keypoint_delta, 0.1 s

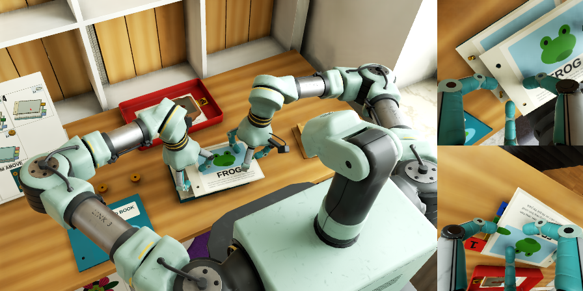R 77 920 701, -17 98 -6, -93 -18 -32, 46, tips 0 -32 135, 26 16 132, -26 15 132. L -72 922 650, 17 98 6, 93 -18 32, 46, tips 0 31 133, 27 -15 132, -27 -16 132. Base. Camera 977, 0 78 63, 100 0 0

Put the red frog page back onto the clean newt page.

R496499500483498495512503504t500513495i500500500m500500500 L503499501496501500504500503t500500500i502508500m498507499 B500500500
